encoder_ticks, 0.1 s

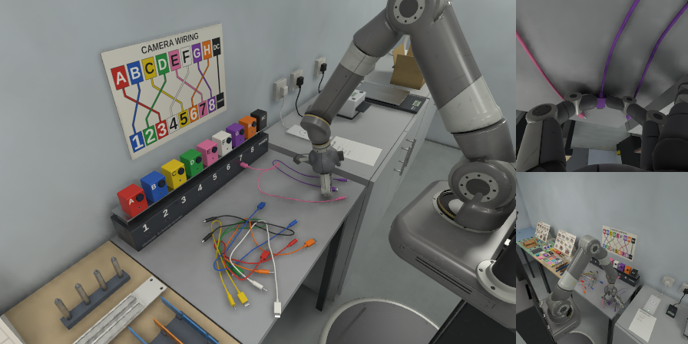R joints -3 33 0 122 -29 45 62, 454 -30 858, -19 -20 -96, 57 -82 5, 12, tips 0 -20 158, 30 125 157, 0 16 160, -30 125 156. Torso joints 773. Base. Camera 1 725 1558, 59 -54 -60, -67 -75 1
2009,2423,2044,3432,1721,2560,2750,12,0,-20,158,30,125,157,0,16,160,-30,125,156,773,0,0,2048

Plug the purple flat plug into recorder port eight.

2009,2423,2044,3432,1721,2560,2750,8,0,-20,157,30,124,158,0,13,158,-30,124,157,773,0,0,2048
